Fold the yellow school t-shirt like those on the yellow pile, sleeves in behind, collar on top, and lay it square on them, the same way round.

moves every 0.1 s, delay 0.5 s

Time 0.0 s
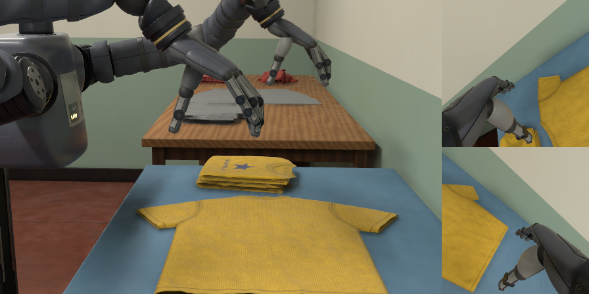C513 R502539463500600500600500497096t515488623i521606624m504606625r487607622l472604602e401498440 L546535567500600500400500503096t515512623i521394624m504394625r487393622l472396602e493519637

hold
B500500495
B500500484
B500500467
R499500498 L499500498 B500500452
R498500498 L499500497 B500500441
R498500499 B500500434
R499500500 L499499499 B500500431
B500500431
B500500436
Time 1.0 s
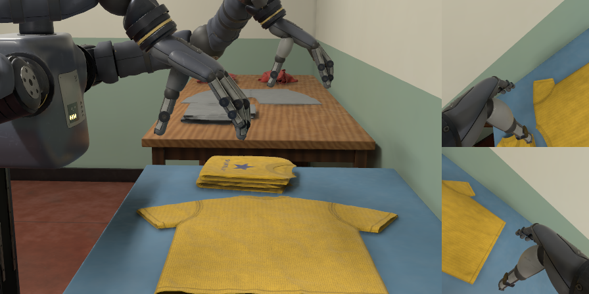C513 R489539451500600500599500486096t515488623i521606624m504606625r487607622l472604602e389498439 L545535550500600500401500514096t515512623i521394624m504394625r487393622l472396602e499519628

B500500445
L501500502 B500500458
B500500472
B500500488
R502499502 L501500502
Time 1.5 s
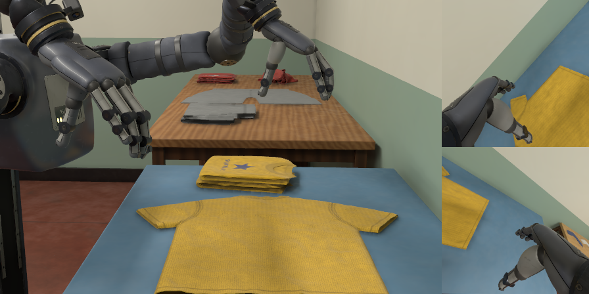C513 R459539432500600500593500464096t515488623i521606624m504606625r487607622l472604602e356499445 L535535515500600500407500536096t515512623i521394624m504394625r487393622l472396602e510519599

hold
R501500501
L500500500
hold
hold
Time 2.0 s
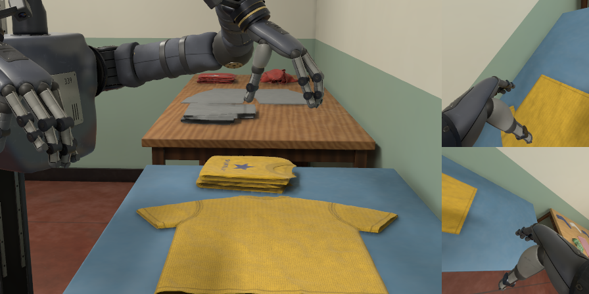C513 R446539427500600500589500455096t515488623i521606624m504606625r487607622l472604602e345499449 L530535503500600500411500545096t515512623i521394624m504394625r487393622l472396602e512519588

hold
R500500500
R499502499
R497507498502501500500e496511496
R496512497503501499500e496522492
R496517497503500499500e496530489
R498522499504500499500e500535487
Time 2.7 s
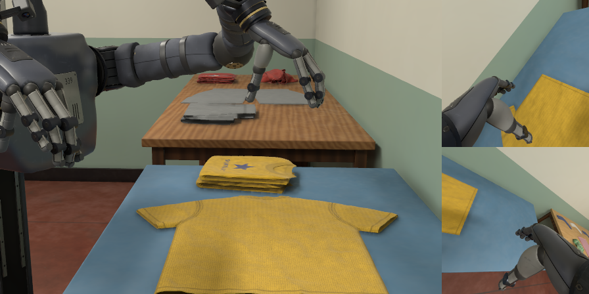C513 R446539428500600500590500455096t515488623i521606624m504606625r487607622l472604602e345499448 L531535503500600500411500545096t515512623i521394624m504394625r487393622l472396602e512519589

R503526502505499499500e503542485
R509528507505497500500e509545484
R515528513504495500500e517547483
R522527519503493500500e525547484
R529522525501492500500e533544484
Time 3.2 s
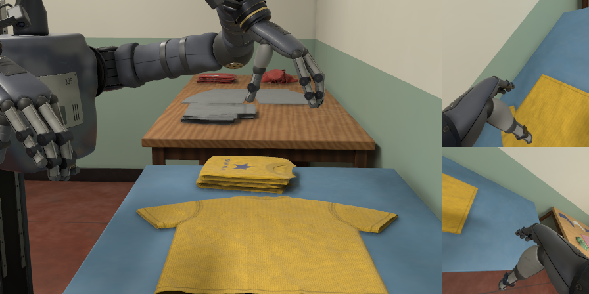C513 R445547426502600505589501455096t515488623i521606624m504606625r487607622l472604602e343511444 L530535503500600500411500545096t515512623i521394624m504394625r487393622l472396602e512519589

R532518530499491501500e540537486
R535511533498490500500e544530489
R535506534496489500500e547524492
R531502533495490500500e544517495
R527498531495491499500e538510497
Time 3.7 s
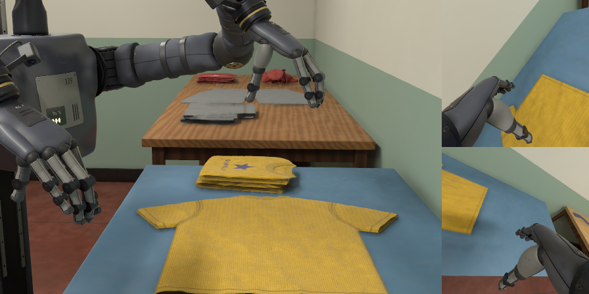C513 R453560433502599512593503463096t515488623i521606624m504606625r487607622l472604602e354536435 L530535503500600500411500545096t515512623i521394624m504394625r487393622l472396602e512519589

R522497527495492499500e534505499
R516496520495494499500e526502500
R510497513497497499500
R504499506499498499500
R501500502
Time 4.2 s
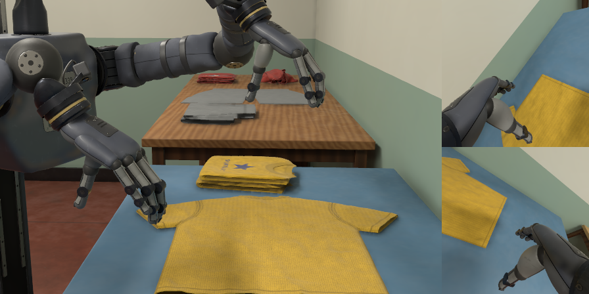C513 R471565450499600506598502480096t515488623i521606624m504606625r487607622l472604602e378547431 L531535503500600500411500545096t515512623i521394624m504394625r487393622l472396602e512519589

R500500500500500500500
hold
hold
R500502501t500503501i500498501m500499500r500499500l500499501 L493504504500499500500t500497501i500502501m500501500r500502500l500501501
R500505501t500511503i500494502m500497501r500496500l500498501 L486507509500497500500t500489503i500505502m500503501r500504500l500502501
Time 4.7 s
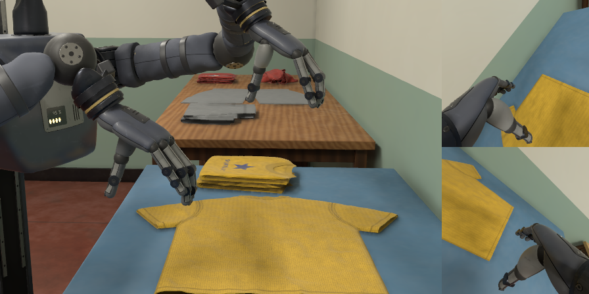C513 R477563458500600500599500489096t515488623i521606624m504606625r487607622l472604602e386548431 L530535503500600500411500545096t515512623i521394624m504394625r487393622l472396602e512519589

R500507502500499500500t500504501i500498501m500499500l500498501 L482510512500496500500t500496501i500502501m500501500l500502501
R500507502t500517503i500491502m500493500r500496500l500497502 L480512513500496500500t500484503i500509502m500506500r500504500l500503502
R500508502500499500500t500499499i500499500m500498499l500500501 L478514514500496500500t500501499i500501500m500502499l500500501e503499513
R501509502t500500499i500500499m500496500r500495500l500499501 L476514514500496500500t500500499i500503500m500504500r500505500l500501501e501487514
R501510503500499500500i500505498m500497500r500496500l500497502 L474515516500495500500t500504499i500498499m500501500l500503502e500482515
R501510503t500501499i500500498m500495500r500495500l500496502 L473517517500495501500t500488501i500507501m500505500r500505500l500505503e499482514
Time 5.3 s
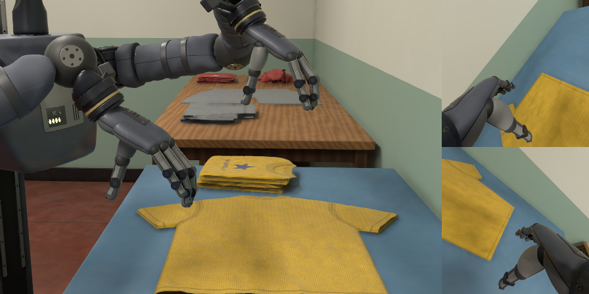C513 R478565458500600500599500488095t515494625i521602625m504605626r488604622l472603603e386549431 L527537506500600500409500542095t515506625i521398625m504396626r488396622l472397603e513521591

R501511503500499500500t500502500i500499498m500495500r500496500 L473518517500495501500t500498500i500503500m500505500l500504502e498482512
R501512503500499500500t500507501i500503499m500498500r500498500l500498501 L472518517501494501500t500499499m500505500r500505500l500504502e497482508
R501512503500499500500t501523500i500496501m500493500r500497500l500498501 L471519517501494501500t500502499i500500499m500505500r500504500e497486504
R500512502500499500500t500504500i500497500m500495500r500495500l500495502 L471520517500495500500t500499499i500502499m500505500r500505500l501504502e496485503
R501511503500499500500t500499499i500492499m500495500 L473520516500495500500t500497500m500505500r500504500l501504502e494481501
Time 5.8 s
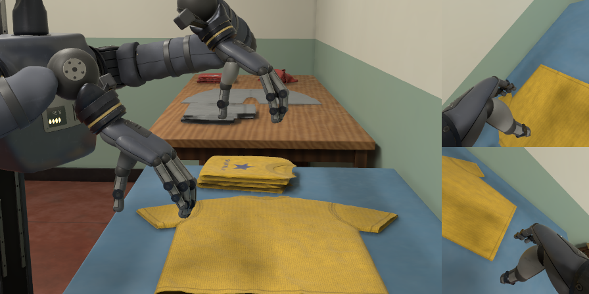C513 R478570459500600500600500490085t515497625i521595627m504599625r488598622l472599605e385551432 L514546514501600499406501534087t515503625i521402626m504400625r488402622l472401605e514516599

R501512503500499500500t500501499i500501499m500497500r500496500l500496501 L473520516501495501500t500496500i500504500m500505500r500505500l500504501e494486496
R501512503500499500500t501520498i500495501m500494500 L474520515501495501500t500496500i500505500m500505500r500504500l500504501e496492493
R501512502500499500500t500502500i500497500r500495500l500495501 L475520514500495500500t500496500i500506500m500505500r500505500l500504500e494489491
R501511502500499500500i500493499m500496500r500495500 L477520513500495500500t500496500i500505500m500504500l500501499e495492489
R500511503500499500500t500502500i500500499m500497500 L479520512500496500500t500496500i500505500m500505500r500504500l499499499e497499487
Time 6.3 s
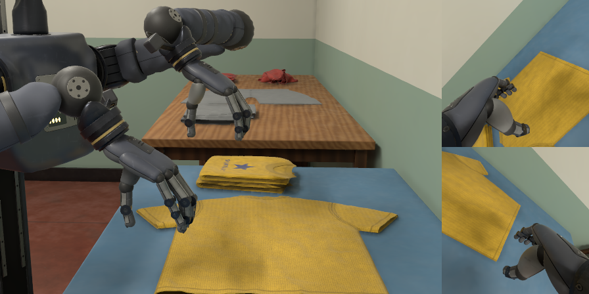C513 R479576461500600500600500492066t515510625i521592626m504591625r488592622l472593608e384553432 L498556523501600499403501525075t515498625i521407625m504408625r488409622l472407608e511507601

R501510503t501518497i500496500m500495499r500498500 L482519510500497501500t500496500i500505500m500503500l499497498e495497487
R501510502t499500500i500495500m500496500r500496500l500497500 L484518508500497501500t500496500i500505500m500504500r500503500l499497498e493494486
R501509502500499500500t500502500i500492500m500496500 L486518507501497500500t500497500i500502500m500501500l499499498e495498485
R501509502t499490501i500496500r500496500l500496500 L486519506501497500500t500487499i500507500m500504500r500503500l499501498e497504483
R501510502 L487521506t500498500i500502500m500502500l499496498
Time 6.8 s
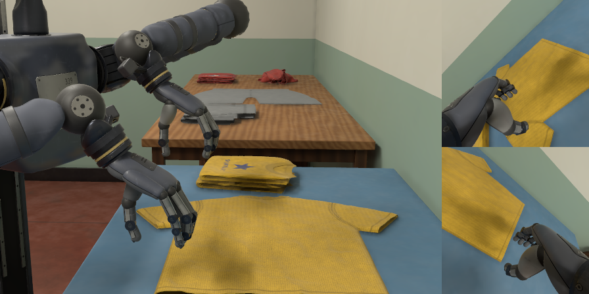C513 R479583462500600500600500494058t515512625i521585626m504585625r488585622l472587609e383555433 L485567531500600500401500515062t515492625i521414625m504415625r488416622l474417611e509503596

R501511502t500497500i500499500m500498500r500497500l500497500 L488521505500498500500t500492499i500506499m500504499r500503500l499502499
R501510502m500499500 L489521505500497500500t500502500i500499500m500501500l500503500
R501509501500499499500t501500500m499500500r500497500l500498500 L489522505500497500500i500499500r500502500
R501509501t500507500i500496500m500499500 L490521505500498500500t500502500i500499500m500501500l500502500
R500509502t500502500i500497500m500498500l501498500 L490520504500498500500m499500500r500502500l500502500
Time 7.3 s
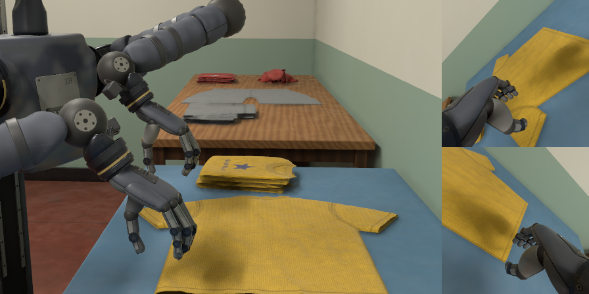C513 R480588463500600500600500495046t515518624i521579626m504579625r488581622l472582610e383557433 L477578536500600500400500509047t515483624i521422625m504420625r488420622l473418609e507503588

R501508502t500510499i500494499m500497500 L492518503t500493500i500504500m500502500
R501507502t500499500i501500500r500499500 L493515503500499500500t500499500i500502500m500502500
R500505501i500501500m500499500 L495511502500499500500t500492499i500504500m500503500l500501500
R500503501 L497508502t500502500i500499500m500501500
L498504501
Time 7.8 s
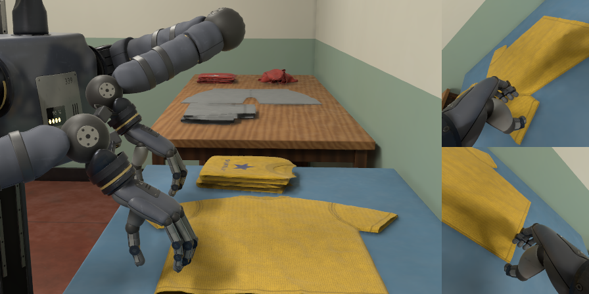C513 R480593464500600500600500496043t515519624i521576626m504578625r488577622l472579610e383559434 L471590538500600500400500505045t515483624i521423625m504423625r488423622l472421609e506511579

Rt500499500
R500500500 L500500500
hold
hold
R500502500 L500502500
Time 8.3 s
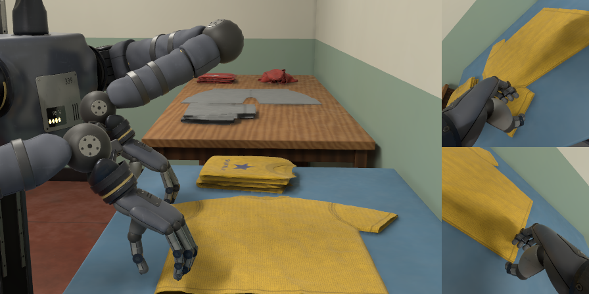C513 R480596465500600500600500496041t515519624i521575625m504575625r488576622l473578610e383560434 L468596540500600500400500503038t515478624i521426625m504425625r488424622l472422609e505516575

R500504501 L500504500
R499506501500500499500 L500505500500500499500
R499506501500499498500 L500507501500500498500
R499507501500500498500 L500508501500500498500
R499508501500500498500 L500508500500500498500
R499508501 L500507500
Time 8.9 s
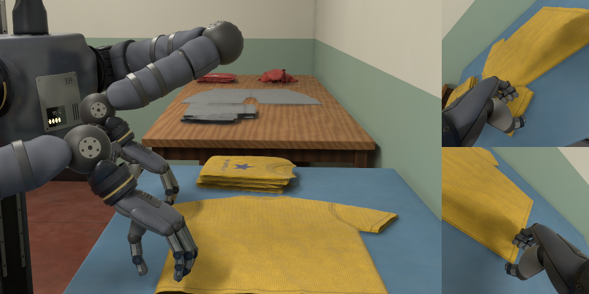C513 R480597465500600500600500496042t515519624i521575625m504575625r488576622l473578610e383560434 L468597540500600500400500503041t515481624i521424625m504425625r488424622l472422609e505516575

R500507501500500499500 L500506500500500498500
R500505501500500498500 L500505500
R500504501 L500504501e500509499
hold
R500503500 L500502501
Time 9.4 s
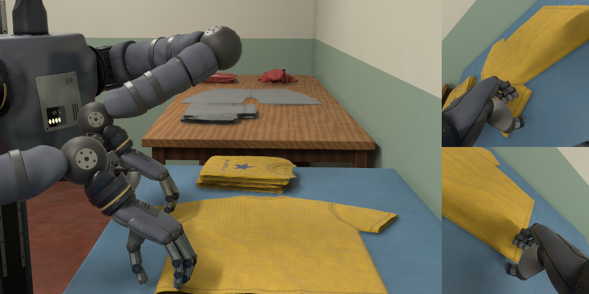C513 R480601465503600500600497497042t515519624i521575625m504575625r488576622l473578610e380561435 L468601540504600500400504503041t515481624i521424625m504425625r488424622l472422609e504519572

Lt499502500
hold
Rr500497500l500498500 Lt499499500i500503500m500502500r500503500l500502500
R501503500t501508499i500495499m500498500r500494500l500494500 L501502500t500492500i500504500r500506500l500505500
R501502500t502519496i500490498m500495499 L502502500t501480496i500510499m500505499
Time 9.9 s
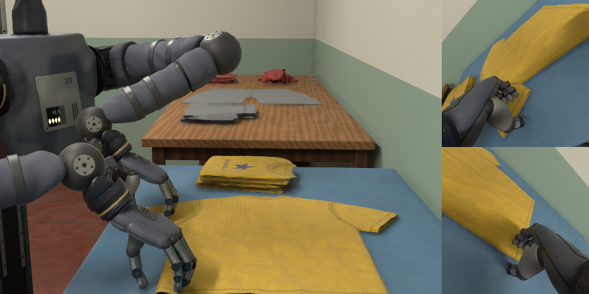C513 R480602466505600500600495497042t515519624i521575625m504575625r488576622l473578610e379562435 L468603540505600500400505503041t516481624i521424625m504425625r488424622l472422609e504521571

R502502500t503532491i500484496m500492498 L503502500t503467490i500516497m500509498r500504500l500504500
R503501500t503531489i500483496m500490498r500496500l500496500 L503501500t503467487i499518495m500511497r500504500l500504500
R502500500t502523490i500485496m500490498r500495500l500495500 L502499501t502480492i499514496m500510498r500506500l500506500
R501499500t501512495m500491498r500494500l500493500 Lt500492498m500507499r500507500l500507500
R501499500t501507497i499490497m500494499r500494500l500494500 L501500500t500496500i500509498m500504500r500506500l500506500
R502500500t501507498i499489497m500496500r500495500l500495500 L502500500m500503501r500505500l500505500
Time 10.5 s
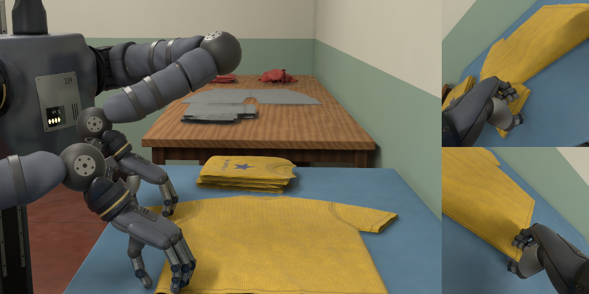C513 R481603466505600500600495497017t516536621i521566623m504570624r488570622l473572610e380562435 L469603540505600500400505503015t517462620i521434624m504430624r488430622l472427609e504521571

R502500500t500505499i499489498r500495500l500496500 L502500500t500499501i500509498r500504500l500505500
R502500500t501508497i500488497m500497500r500496500l500496500 L502500500t500497500i500509498m500503500r500504500
R502500500t501509497i500487496m500496500r500496500l500496500 Li500509498r500503500l501504500
R502500500t501512495i500486495m500496500r500496500l500496500 L502500500t501494498i500511497m500503499r500503500
R502501500t501513494i499485495m500496500 Lt501489495i499514495m500505499r500503500l500503500
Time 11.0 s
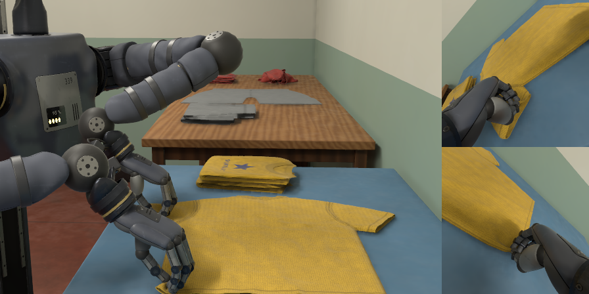C513 R482603466505600500600495497000t517550617i520560623m504559622r488562622l473564610e381563435 L469603540505600500400505503000t517450617i520439624m504441623r488438622l472436609e505521572

R502501500t502517491i499482493m501495499r500497500l500497500 L502500500t502485492i499516494m500506498
R502501500t502519489i499480492m501495498 Lt503479488i499517493m501508497r500502500l500502500
R502501500t502522487i499479491m500495498r500497500l500498500 L502500500t504479487i499518492m501508497r500502500l500502500
R502501500t502524485i498477490m500495498l500498500 L502501500t504478486i499519491m501509496
R502501500t503523486m500496498r500498500l500498500 Li500521491m500508497r500502500l500502500
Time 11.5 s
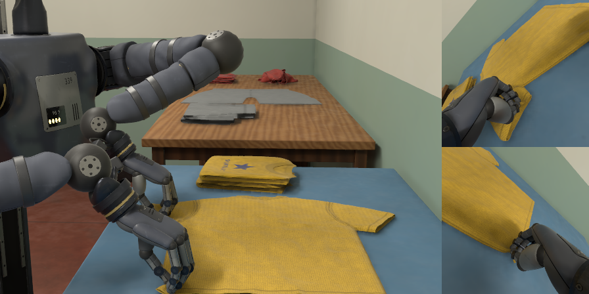C513 R483603465505600500600495497000t518550619i521559625m504554623r488556622l472558610e382563435 L470603540505600500400505503000t516450619i521444624m504443623r488444622l473442609e505521573

Rt504517489m501495498r500498500l500498500 Lt505479487
Rt506516490i499483492 L500500500m501508497
Rt502485509i501502502m500500503r500495500l500495500 Lt505478487i500522490r500501500l500501500
Rt501485509 Lt505478486m501508496r500502500l500502500
Rt501487508i499499502m500498502 Li499523490
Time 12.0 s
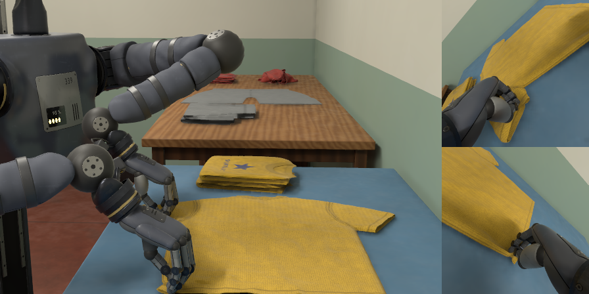C513 R484603465505600500600495497000t513558615i520552623m504552622r488552622l472554610e383563435 L471603540505600500400505503000t515447617i519442625m504447623r488447622l472445609e506521574

Rt501489506i499497500m501496500 Lm500509496
Rt501490505i499494499m501495500 Li500524489
R500502500t501491505i499493498 Lt505477486r500501500l500501500
Rt501495503i498494498m501497499
R500500500500500500500t503510494i497485494m501493496 L500500500t505477485i497523489m502508496
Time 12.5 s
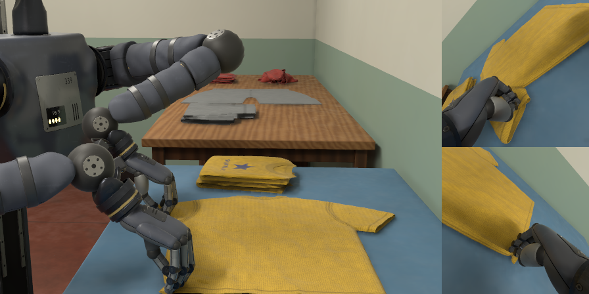C513 R484602466505600500600495497000t514556619i522554626m503551625r488547622l472549610e383563435 L471603540505600500400505503000t515446618i519442625m504447624r488449622l472447609e506520574

Rt505526484i496475488m502487493
Rt506530480i496472486m502485492
Rt507529482
Rm503488493
Rt507527482
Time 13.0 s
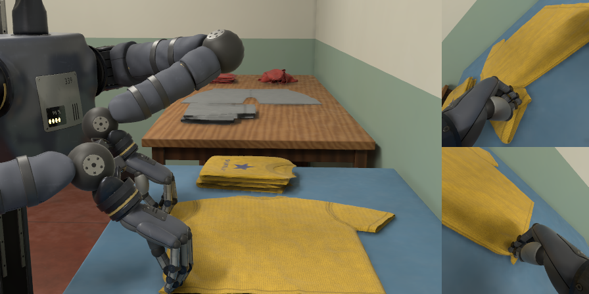C513 R484602465506600500600494497000t514556620i522553626m503549626r488547622l472549610e383563435 L471603540505600500400505503000t516445618i522444625m504448624r488450622l472448609e506520574

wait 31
R501498500 L501498500
R501495500 L501495500
R501493500 L501493500
R501492500 L501492500
R501492500 L501491500
R501492501 L501491500
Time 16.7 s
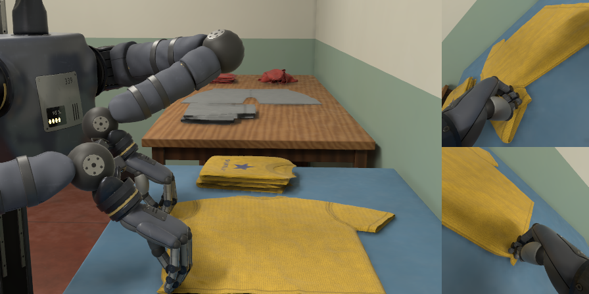C513 R484602465505600500600495497000t513559620i522551626m503547625r488547622l472549610e383563435 L471602540505600500400505503000t516445618i523444625m505448624r488450622l472448609e506520574

R501493501t502486505i499499500m501503500r500504500l500502500 L502493500
R501495500t501484506i500500499m501504500l501504500 L501495500
Rt500485505i500498499
Rt499486504i500497498m500502500
Rt499486503
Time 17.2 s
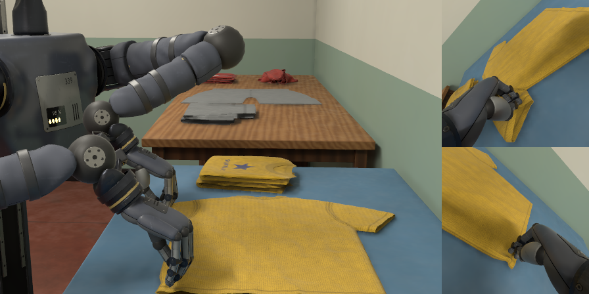C513 R484598465505600500600495497000t513559620i522551626m503547625r488547622l472549610e384562435 L472598540505600500400505503000t516445618i523444625m505448624r488450622l472448609e506517576

Rt498486503i500498499
Rt498488503
Rt498489503
Ri501500500m499502501
Rt497490502
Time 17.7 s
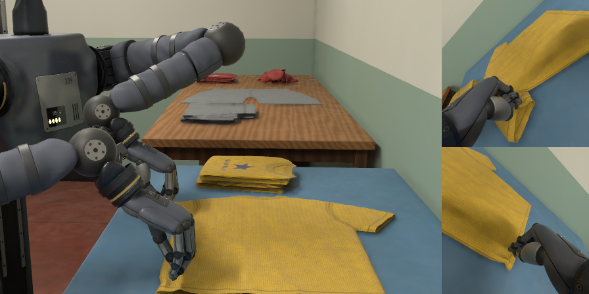C513 R485597465506600500600494497000t514555621i524553626m504549625r488551622l473553610e384562435 L472597540505600500400505503000t516445618i523444625m505448624r488450622l472448609e506516577

Rt497491502
hold
Rt497492502i502501500m499502501
Rt496490503i501504501m500504502r500502500l499502500
R500500501t496485503i502508502m499507502r500505500l499504500
Rt496483503i502510503m499509502l500505500
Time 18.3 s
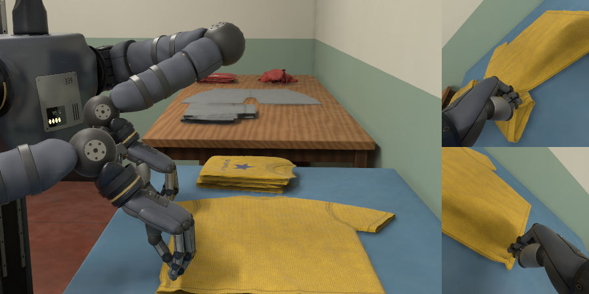C513 R485597465505600500600495497000t514552619i525550626m503548624r488551622l473553610e384562435 L472597540505600500400505503000t516445618i523444625m505448624r488450622l472448609e506516577

Rm499509502r500504500l500504500
Rt498491502i500507502
Rt501495501i499506500m500505500r500504500l500504500
R499499501t502497501i498504500
R499500501t502496501i499503499m500505500r500505500l500506500
R499500501t502497501i499508500m500504500r500504500
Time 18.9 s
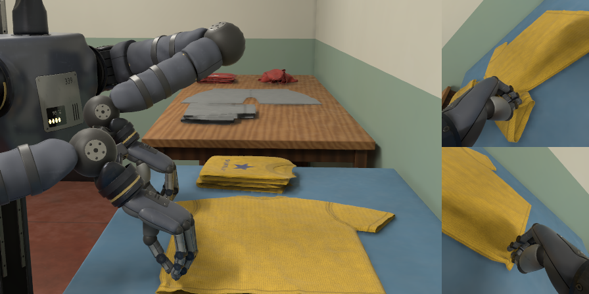C513 R485597466505600500600495497007t510536622i527558628m502556626r488556622l472558610e385562435 L472597540505600500400505503000t516445618i523444625m505448624r488450622l472448609e506516576

R499500501t501497501i499506499m501503500r500504500l500504500
R499500501t501495501i499509499m501505499r500505500l500505500
R499501501t501498500i498502497m501502499r500502500l500502500
R498501502t501494500i499507498m501506499r500506500l500506500
Rt501497500i499503499m501503500r500504500l500503500
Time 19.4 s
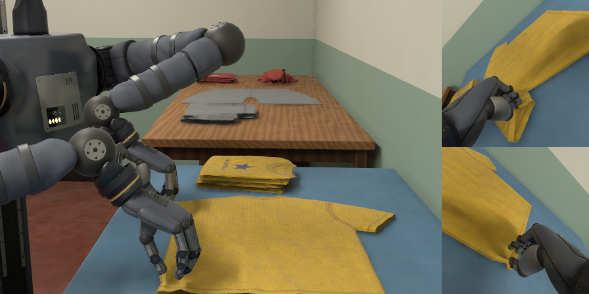C513 R484597466505600500600495497016t513530623i524561628m502562626r488562622l472565610e384562435 L472597540505600500400505503000t516445618i523444625m505448624r488450622l472448609e506516576

R499500501t501493501i499507500m501507500r500508500l500507500
R499501501t501496501r500505500
R499501501t501494501i499506500m500507500r500506500l500507499
R499501501m500504500l500504499
R499500501t500495500i500504500m500504500r500504500l500504500
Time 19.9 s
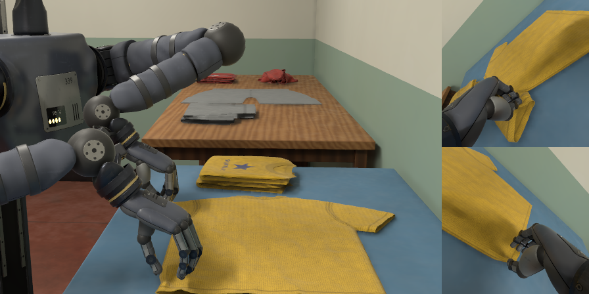C513 R484597467505600500600495497029t514525624i522569626m504568625r488569622l472571610e384562435 L472597540505600500400505503000t516445618i523444625m505448624r488450622l472448609e506516576

R499501501
R499501500i500503500m500502500r500503500l501502500
R499501500
R499502500m500501500r500501500
R499504500
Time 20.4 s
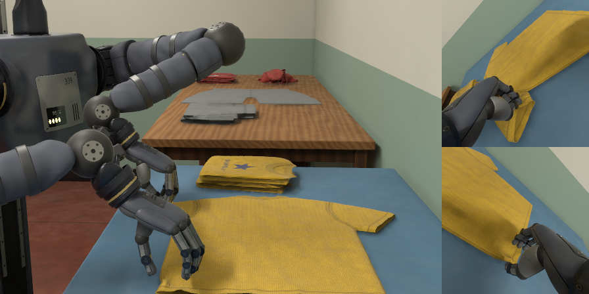C513 R483598467505600500600495497043t515518625i521576626m504576625r488576622l472579609e384562435 L472597540505600500400505503000t516445618i523444625m505448624r488450622l472448609e506516576

R499506500
R499507500
R499507500
R500507500
R500506500
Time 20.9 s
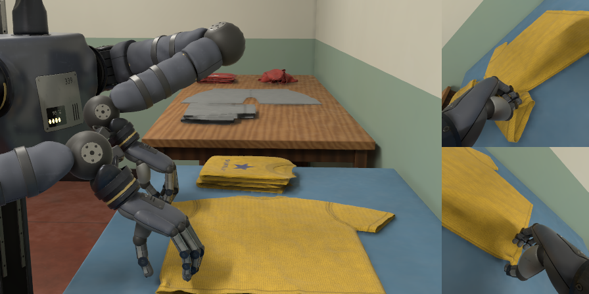C513 R483599467506600500600494497048t515516625i521578626m504578625r488579622l473580609e383562435 L472597540505600500400505503000t516445618i523444625m505448624r488450622l472448609e506516576

R500504501t500501500i500499500r500497500l500498500
Rt500507499i500496499m500499499r500494500l500494500
R501503500500500499500t501512498i500494499m500497499
R502502500500500498500t502517497i500492499m500496499r500496500
R502502500500500498500t501511499i500495500m500497500r500498500l500498500
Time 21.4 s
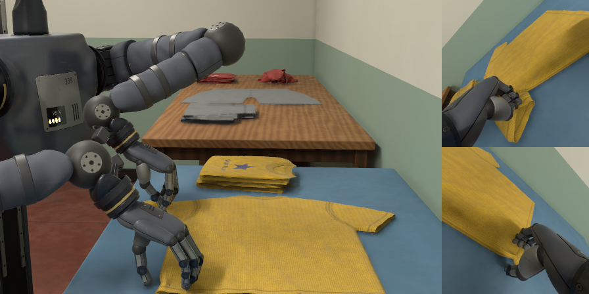C513 R483602467506600500600494497048t515516625i521578626m504578625r488579622l473580609e382564435 L472597540505600500400505503000t516445618i523444625m505448624r488450622l472448609e506516576

R502501500500500498500t501510498i500494499m500495500r500497500l500497500
R501500500500500498500t500509498i500494499m500495500r500496500l500496500
R501501500500500497500t500508498i500493499m500494500r500495500l500495500
R502500500500500497500t500506499m500495500r500496500l500496500
R501500500500500497500t500504500i500495500m500496500r500496500l500496500
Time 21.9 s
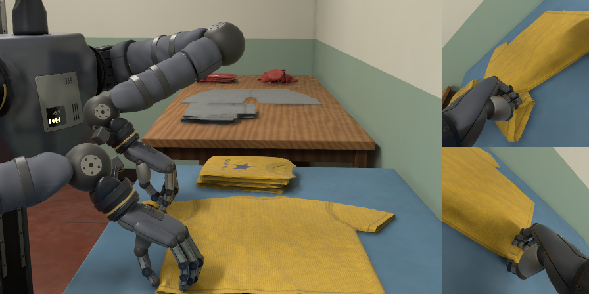C513 R483603467507600500600493497028t516530622i521571625m504575624r488573622l473574609e382564436 L472597540505600500400505503000t516445618i523444625m505448624r488450622l472448609e506516576

R501500501500500497500t500504499i500496499m500496499r500496500l500496500
R501500501500500496500t500504499i500496499m500496499r500496500l500496500
R502500500500500496500t500504499i500496499m500496499r500496500l500496500
R501500500500500496500
R501500500500500495500i500497500m500498500r500498500l500498500
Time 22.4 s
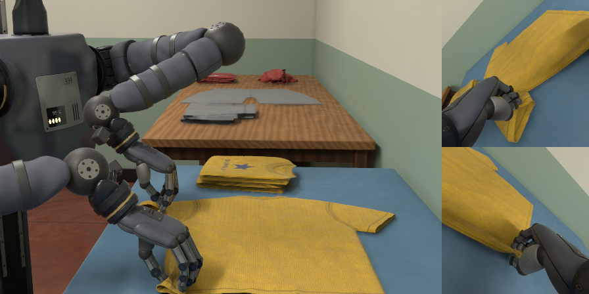C513 R484603467512599500599488497010t516540620i521563624m504567624r488566622l473568609e380564436 L472597540505600500400505503000t516445618i523444625m505448624r488450622l472448609e506516577

R501500500500500493500t500503500r500498500
R501501500500500493500i500496499m500498500l500498500
R500500500500500495500t500504499m500498500r500498500l500498500
Rt500504499i500495499m500497500r500498500l500498500
Rt500505499r500498500l500498500
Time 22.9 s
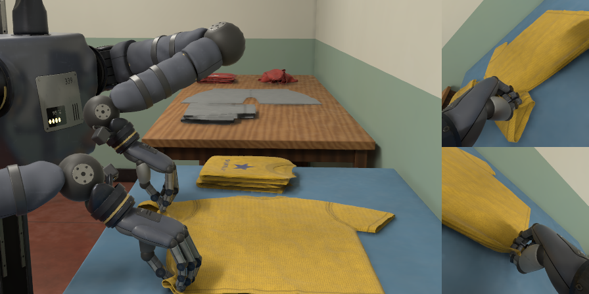C513 R485603467521598500598479497002t516543620i521559624m504562623r488561622l472563609e378565436 L472597540505600500400505503000t516445618i523444625m505448624r488450622l472448609e506516577

Ri500494499
Rt500506498m500497500r500498500l500498500
Ri499493498r500498500l500498500
R500498500t500507497m500496499r500498500 L500498500
R501491500i500492498r500498500l500498500 L500490500
R501485500500500501500 L500483500
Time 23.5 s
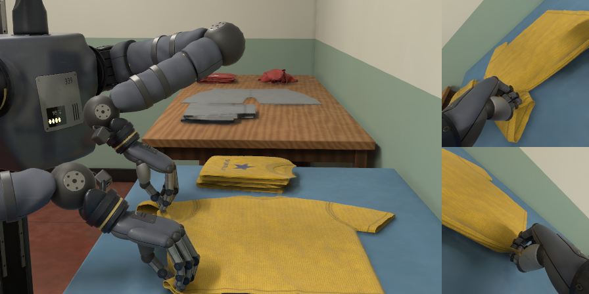C513 R486603467527596500596473497000t516544621i521559625m504559624r488557622l472559609e375565436 L472597540505600500400505503000t516445618i523444625m505448624r488450622l472448609e506516577

R501486500 L502481500
R502490501500500501500t500509497i499492497m500497499 L505482500
R503492500500500502500r500499500 L507482500
R504493500 L509483500
R505493500500500501500l500499500 L511484500
R505493500500500502500m500496499 L512484500e501487516
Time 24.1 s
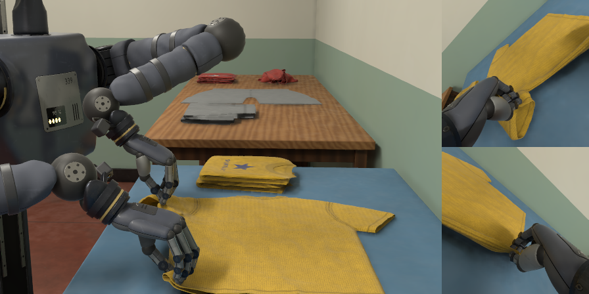C513 R486598467526597500597474497000t517543622i521558625m504558624r488555622l472556609e376564436 L473590539505600500400505503000t516445618i523444625m505448624r488450622l472448609e506513579

R506493500i500491497 L514485500
R506494500500500501500 L515486500
R507495500500500501500t500510496r500499500 L516488500e498484517
R507495500500500502500 L517489500e495479517
R507495500500500504500 L518489500500500502500e499487521
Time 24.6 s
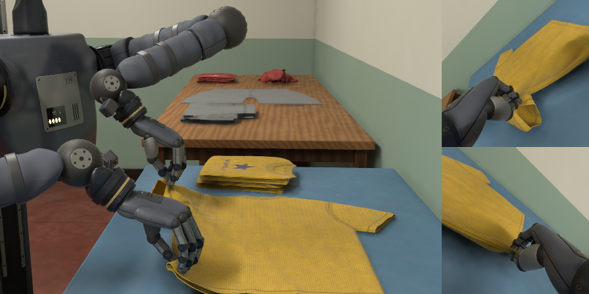C513 R488594467523597500597477497000t516543622i521558625m504558625r488554622l472556609e380563435 L478581539505600500400505503000t516445618i523444625m505448624r488450622l472448609e508506587

R509495500500500506500 L519490500500500504500e504497525
R510496500500500507500 L521492500500500506500e504501525
R510497500500500508500 L521493500500500506500
R509497500500500507500 L521494499500500505500
R509497500500500507500 L521495499500500505500
